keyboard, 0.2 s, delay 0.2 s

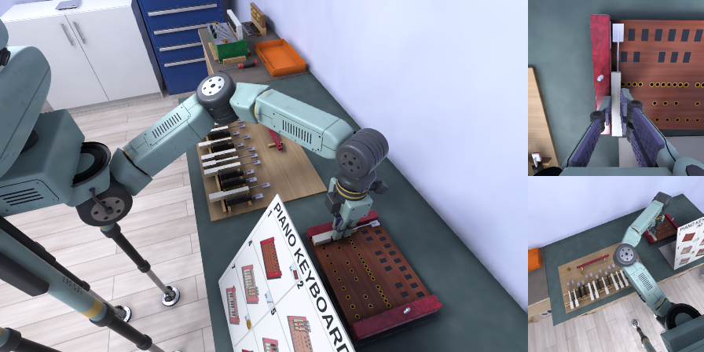R 158 580 361, 0 100 0, 29 0 -96, 13. Base. Camera 641, -3 73 68, 100 4 0

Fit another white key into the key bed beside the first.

> r3 z15
